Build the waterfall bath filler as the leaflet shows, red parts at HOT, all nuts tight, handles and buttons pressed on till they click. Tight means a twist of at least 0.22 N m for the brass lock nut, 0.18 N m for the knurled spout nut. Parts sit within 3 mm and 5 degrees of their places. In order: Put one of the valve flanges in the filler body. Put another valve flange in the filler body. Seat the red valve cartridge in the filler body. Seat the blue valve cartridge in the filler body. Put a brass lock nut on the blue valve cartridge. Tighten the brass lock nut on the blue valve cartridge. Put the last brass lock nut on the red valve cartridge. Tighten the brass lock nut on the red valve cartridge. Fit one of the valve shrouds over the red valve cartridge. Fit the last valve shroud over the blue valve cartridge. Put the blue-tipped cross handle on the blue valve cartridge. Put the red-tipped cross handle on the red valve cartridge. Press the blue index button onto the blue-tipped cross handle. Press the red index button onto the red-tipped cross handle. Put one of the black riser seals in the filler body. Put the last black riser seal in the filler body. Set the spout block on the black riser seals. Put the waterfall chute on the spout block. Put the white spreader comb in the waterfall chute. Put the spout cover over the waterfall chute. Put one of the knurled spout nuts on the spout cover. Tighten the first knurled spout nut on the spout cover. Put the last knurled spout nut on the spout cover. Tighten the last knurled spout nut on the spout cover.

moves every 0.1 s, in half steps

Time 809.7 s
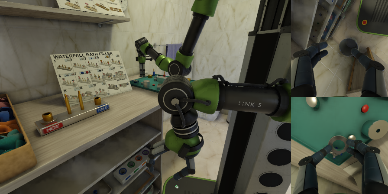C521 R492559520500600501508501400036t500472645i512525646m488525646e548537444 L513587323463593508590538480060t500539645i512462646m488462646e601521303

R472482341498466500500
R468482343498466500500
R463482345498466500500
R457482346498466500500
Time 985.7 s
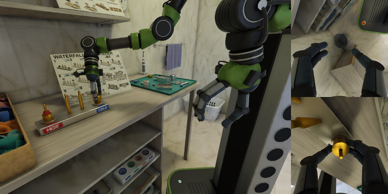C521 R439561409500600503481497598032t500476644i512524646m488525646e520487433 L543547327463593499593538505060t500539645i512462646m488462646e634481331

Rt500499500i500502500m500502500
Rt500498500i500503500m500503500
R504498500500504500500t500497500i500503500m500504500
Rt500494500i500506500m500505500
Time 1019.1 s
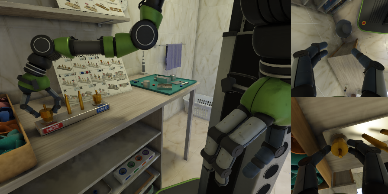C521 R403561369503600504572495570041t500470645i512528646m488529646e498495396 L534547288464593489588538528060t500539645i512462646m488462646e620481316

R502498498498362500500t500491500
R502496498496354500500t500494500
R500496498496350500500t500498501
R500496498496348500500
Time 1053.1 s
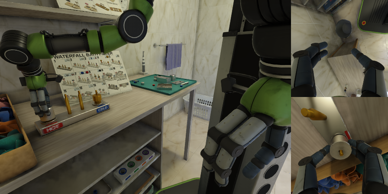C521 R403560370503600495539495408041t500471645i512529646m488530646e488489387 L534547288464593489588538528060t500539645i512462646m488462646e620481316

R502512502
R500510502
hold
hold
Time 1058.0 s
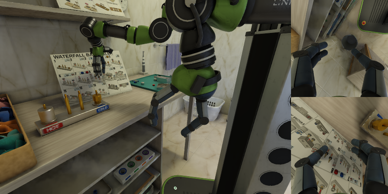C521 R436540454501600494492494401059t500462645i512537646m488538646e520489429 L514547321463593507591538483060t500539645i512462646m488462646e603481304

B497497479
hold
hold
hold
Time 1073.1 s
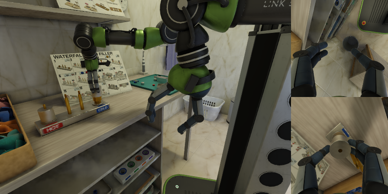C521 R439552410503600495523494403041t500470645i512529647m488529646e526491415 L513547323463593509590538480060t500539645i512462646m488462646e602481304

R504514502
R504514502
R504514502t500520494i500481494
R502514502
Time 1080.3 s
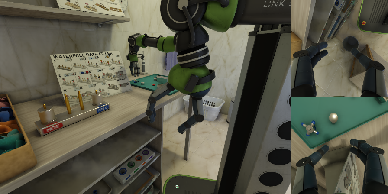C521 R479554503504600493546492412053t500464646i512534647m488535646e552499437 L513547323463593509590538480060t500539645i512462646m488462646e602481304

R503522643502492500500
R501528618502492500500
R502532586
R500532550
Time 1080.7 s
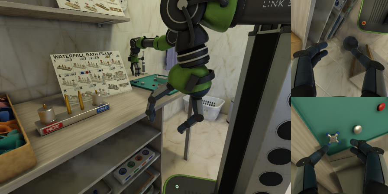C521 R478560525504600493551492414053t500464646i512534647m488535646e544495450 L513547324463593508590538480060t500539645i512462646m488462646e602481304

R500528522
R500518506
R502510498
R502504498
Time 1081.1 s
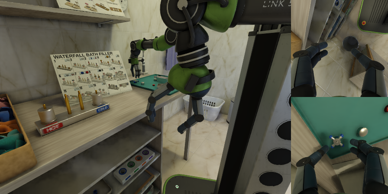C521 R478563527504600494551493414053t500464646i512534647m488535646e543493452 L513547324463593508590538480060t500539645i512462646m488462646e602481304

hold
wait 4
R500498496
hold
R500498496
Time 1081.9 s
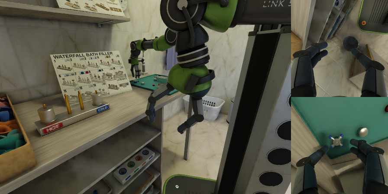C521 R478563527504600494551493414053t500464646i512534647m488535646e543494452 L513547324463593508590538480060t500539645i512462646m488462646e602481304

R500498496
hold
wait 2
R502506498t500501500i500499500
R502516498500498502500t500507499i500495500m500495500
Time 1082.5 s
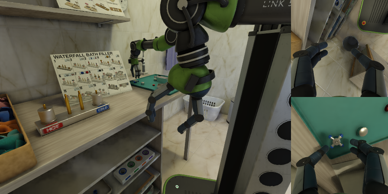C521 R478564526504600494551493414053t500464646i512534647m488535646e543494452 L513547324463593508590538480060t500539645i512462646m488462646e602481304

R502530500t500503500i500497500m500497500
R502540500t500507499i500495499m500495499
R502540500t500514497i500489498m500489498
R502536498t500499500i500499500m500499500
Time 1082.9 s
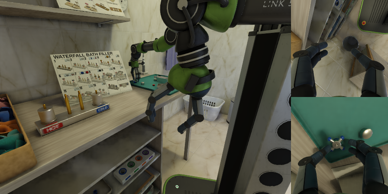C521 R478569526503600493552493415038t500473644i512528646m488528646e542493453 L513547324463593508590538480060t500539645i512462646m488462646e602481304

R500524498t500496501i500503501
R502516496t500492502i500505501
R500506498
Rt500499500
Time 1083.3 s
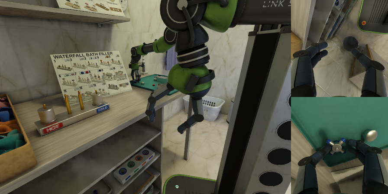C521 R478573526503600494552493415044t500468646i512530647m488530646e542493453 L513547324463593508590538480060t500539645i512462646m488462646e602481304

hold
hold
Rt500505500i500495500m500496500
hold
Rt500505500i500495500m500496500
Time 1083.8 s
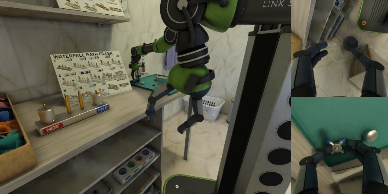C521 R478573526503600494552493415037t500472645i512526647m488527646e542493453 L513547324463593508590538480060t500539645i512462646m488462646e602481304

Rt500505500i500495500m500496500
Rt500502500i500495500m500496500
Rt500499500i500495500m500496500
Ri500495500m500499500
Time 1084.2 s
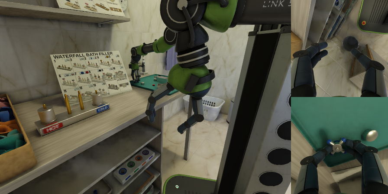C521 R478573526503600494552493415032t500474646i512522647m488523646e542493453 L513547324463593508590538480060t500539645i512462646m488462646e602481304

Rt500507498i500496499m500497499
Rt500514496i500492497m500492498
Rt500514496
Ri500492497m500490497
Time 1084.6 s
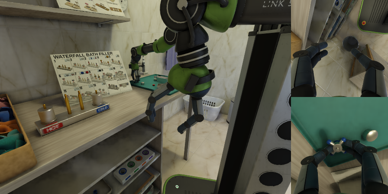C521 R478573526503600494552493415028t500477645i512520646m488523646e542493453 L513547324463593508590538480060t500539645i512462646m488462646e602481304

Ri500491497m500489497
Rt500512497
hold
Rt500512496
Rt500513496i500490497m500488497
R500496500m500488496
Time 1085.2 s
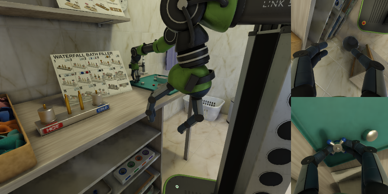C521 R478573526503600494552493415027t500477645i512520646m488523646e542493453 L513547324463593508590538480060t500539645i512462646m488462646e602481304

R500492498m500487496
R502488498
R502482498t500514496
R505476492500502500500t500514495i500489496
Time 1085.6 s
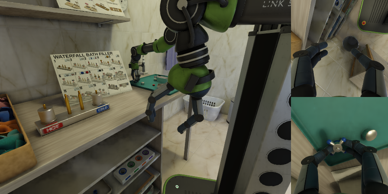C521 R478572526503600494552493415027t500477645i512520646m488523646e542493453 L513547324463593508590538480060t500539645i512462646m488462646e602481304

R507466481
R515460457500504500500t500515495i500488496m500485495
R526458426500506500500
R534460396500510500500
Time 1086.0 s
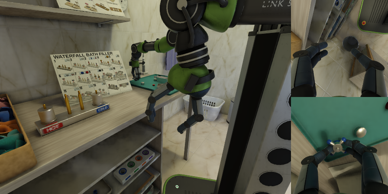C521 R480567521503600494550493414027t500477645i512519646m488523646e546496448 L513547324463593508590537480060t500539645i512462646m488462646e602481304

R542462371500512500500
R543464357500512500500
R541468351500514500500
R537470348498514498500
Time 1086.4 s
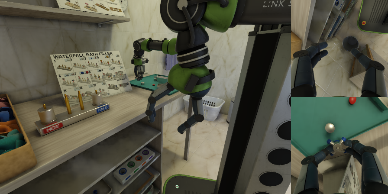C521 R487561500502600494544494410026t500477645i512518646m488523646e559501432 L513547323463593508590538480060t500539645i512462646m488462646e602481304

R532470346498514498500
R522470345498514498500
R510470344498516500500
R496470343498516500500
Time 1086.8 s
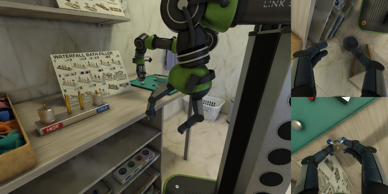C521 R491556475502600494537493407026t500477645i512518646m488523646e572501422 L513547323463593508590538480060t500539645i512462646m488462646e602481304

R481468346498518500500
R463468351498518500500
R445468355498518500500
R426470362498518500500
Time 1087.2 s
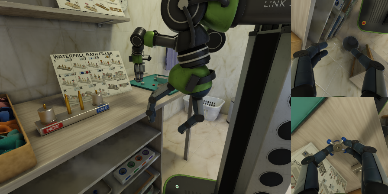C521 R487551451501600494527493404026t500477645i512518646m488523646e575501423 L514547323463593508590538480060t500539645i512462646m488462646e602481304

R411470371498516500500
R399470378498516500500
R388468387498516500500
R380468395498516500500i500490497
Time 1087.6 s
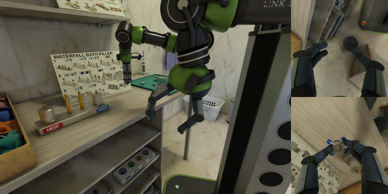C521 R475547434501600493520493402026t500477645i512518646m488523646e560501424 L513547323463593508590538480060t500539645i512462646m488462646e602481304

R375470402498514500500
R374474408498514500500
R376478417500514500500
R387486425500512500500
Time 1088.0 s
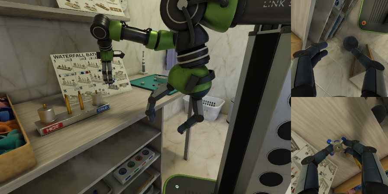C521 R452543416501600493510493401026t500477645i512518646m488523646e538496418 L513547323463593508590538480060t500539645i512462646m488462646e602481304

R404498439500510500500
R433512457
R462520477498504502500
R485522491
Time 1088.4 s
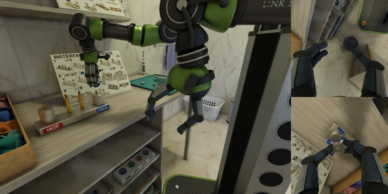C521 R439544407501600493506493400026t500477645i512518646m488523646e524490414 L513547323463593509591537480060t500539645i512462646m488462646e602481304

hold
R502508500
hold
hold
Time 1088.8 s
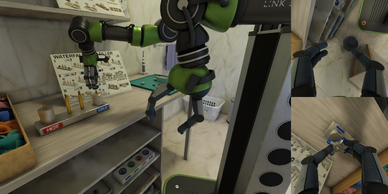C521 R439546407500600492505492400026t500477645i512518646m488523646e524489413 L513547323463593509590538480060t500539645i512462646m488462646e602481304

hold
hold
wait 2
R504498504i500491497m500484494
hold
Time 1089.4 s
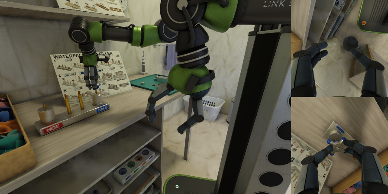C521 R439546407500600492505492400026t500477645i512518646m488523646e524490414 L513547323463593509590538480060t500539645i512462646m488462646e602481304

hold
hold
hold
R502500502498502498500t500523491i500485495m500478492
R500502506494506496500t500525489i500482493m500476490
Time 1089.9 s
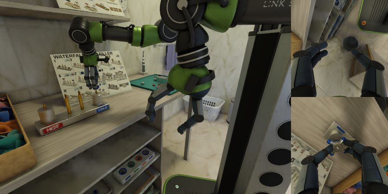C521 R439546408501600492505492400026t500478645i512518646m488523646e524490414 L513547323463593509590538480060t500539645i512462646m488462646e602481304

R499504510492506495500t500526488m500475490
R499508508i500482493
R500510506496502498500
R502512502t500525489
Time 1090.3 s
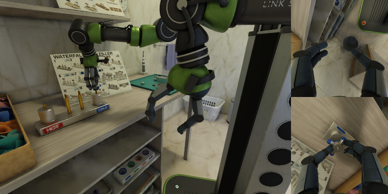C521 R438548409503599489502489401025t500478644i512518646m488523646e522489415 L513547323463593509591537480060t500539645i512462646m488462646e602481304

R502512502
R502514500
R502518502
R502520504
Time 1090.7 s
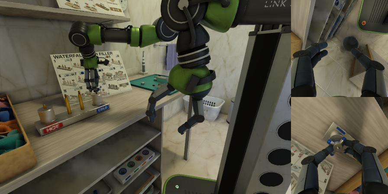C521 R439550408503599488502488401025t500479644i512518646m488523646e522488415 L513547323463593509590538480060t500539645i512462646m488462646e602481304

R502516504
R502514502
R502514502
R502512502
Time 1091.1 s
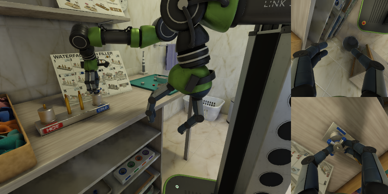C521 R439552408503599488502488401025t500479644i512518646m488523646e522488415 L513547323463593509590538480060t500539645i512462646m488462646e602481304

hold
R500498502
hold
hold
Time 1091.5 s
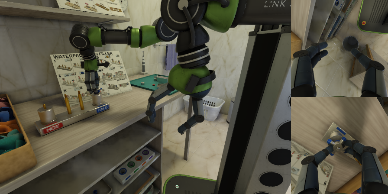C521 R439552408503599488502488401025t500479644i512518646m488523646e522488415 L513547323463593509590538480060t500539645i512462646m488462646e602481304

hold
hold
hold
R502498500500500500500
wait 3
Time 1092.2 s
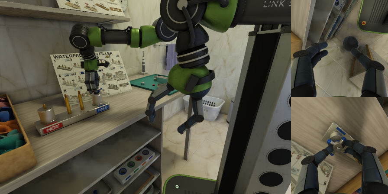C521 R439552408503599488502488401025t500478644i512518646m488523646e522489415 L513547323463593509590538480060t500539645i512462646m488462646e602481304

Rt500525490m500474489
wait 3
Rt500519493i500486495m500480493
R502500502t500507498i500495499m500493498
R500500504t500499500i500501500m500501500
R500500504502502502500t500498500i500502500m500502500
Rt500497500i500503500m500503500
